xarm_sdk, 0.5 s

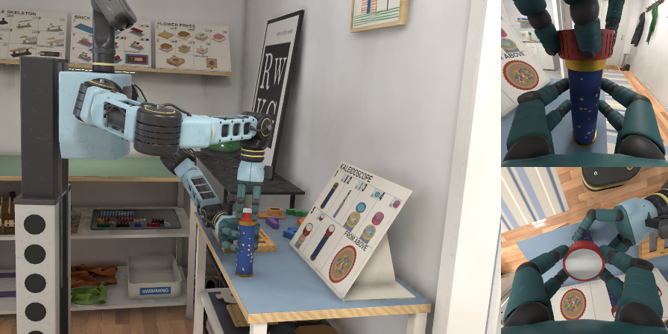R 449 -257 164, -3 0 -100, 16 99 0, 39, tips 19 -29 130, 19 27 130, -19 26 131, -19 -28 131. L 448 -255 90, 31 -95 -4, -95 -31 0, 35, tips 19 26 130, 19 -25 130, -19 -25 130, -19 26 130. Camera 280 -1559 501, 13 98 -17, 99 -12 5
right.set_servo_cartesian([449.3, -256.6, 164.2, -179.8, -1.5, 170.5])
right.set_gripper_position(300)
right.move_thumb(19.1, -28.6, 130.2)
right.move_index(18.6, 27.0, 130.4)
right.move_middle(-18.6, 26.4, 130.6)
right.move_ring(-18.6, -28.3, 130.8)
left.set_servo_cartesian([447.9, -255.1, 90.5, 177.3, -88.0, -69.5])
left.set_gripper_position(264)
left.move_thumb(18.8, 26.1, 129.9)
left.move_index(18.6, -24.8, 130.5)
left.move_middle(-18.6, -25.0, 130.3)
left.move_ring(-18.6, 25.8, 130.4)

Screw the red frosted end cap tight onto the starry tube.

right.set_servo_cartesian([449.8, -256.6, 160.1, -180.1, -0.2, 165.4])
right.set_gripper_position(183)
right.move_thumb(18.4, -15.5, 127.1)
right.move_index(18.6, 4.9, 123.4)
right.move_middle(-18.6, 5.3, 123.5)
right.move_ring(-18.6, -4.3, 122.9)
left.set_servo_cartesian([448.0, -255.0, 89.7, 178.9, -88.0, -71.1])
left.set_gripper_position(153)
left.move_thumb(18.8, 6.0, 123.8)
left.move_index(18.6, 10.1, 113.5)
left.move_middle(-18.6, 9.2, 114.5)
left.move_ring(-18.6, -9.1, 113.6)
